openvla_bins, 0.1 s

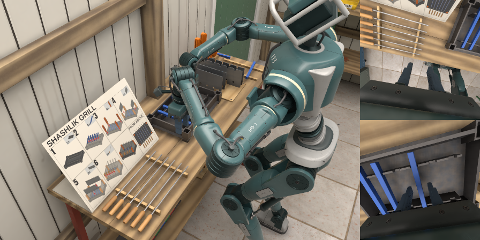R 35 -87 1573, 0 75 66, 50 -57 65, 38. L 7 22 1206, -1 75 67, 50 -57 65, 37. Base. Camera 1041, 0 -75 -67

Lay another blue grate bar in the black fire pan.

128 126 126 128 128 128 89 128 128 128 128 128 128 87 128 128 128
